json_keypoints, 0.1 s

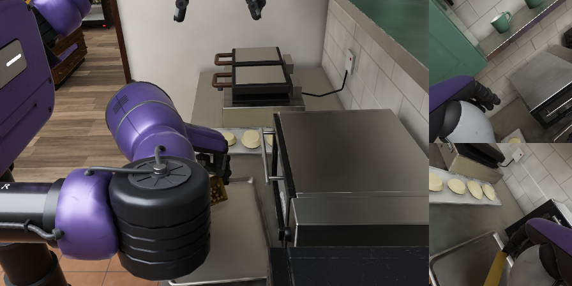R 541 128 91, 8 -14 -99, 86 50 0, 71, tips 26 15 218, 26 147 219, 11 79 109, -18 75 98, -39 73 89. L 593 301 531, 0 1 -100, -100 0 0, 168, tips 26 19 216, 37 -182 218, 7 -183 219, -22 -184 213, -49 -181 180. Camera 638 -681 774, -6 83 -55, 100 4 -5
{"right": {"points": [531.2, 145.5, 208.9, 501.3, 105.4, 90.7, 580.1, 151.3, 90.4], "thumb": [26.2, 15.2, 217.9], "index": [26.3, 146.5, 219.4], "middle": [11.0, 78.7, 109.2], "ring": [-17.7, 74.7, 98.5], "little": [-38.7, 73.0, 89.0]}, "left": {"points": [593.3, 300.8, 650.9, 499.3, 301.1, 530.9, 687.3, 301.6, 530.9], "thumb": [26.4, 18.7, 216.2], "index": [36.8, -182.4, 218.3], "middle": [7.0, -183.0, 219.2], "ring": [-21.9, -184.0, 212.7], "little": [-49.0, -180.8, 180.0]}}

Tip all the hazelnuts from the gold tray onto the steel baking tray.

{"right": {"points": [542.7, 124.1, 207.4, 511.0, 104.0, 87.2, 577.9, 140.6, 87.7], "thumb": [27.1, 24.8, 217.8], "index": [27.3, 137.0, 219.3], "middle": [11.0, 78.8, 109.1], "ring": [-18.1, 75.1, 98.3], "little": [-37.6, 72.3, 89.4]}, "left": {"points": [592.8, 299.6, 651.7, 498.8, 299.9, 531.7, 686.8, 300.3, 531.7]}}
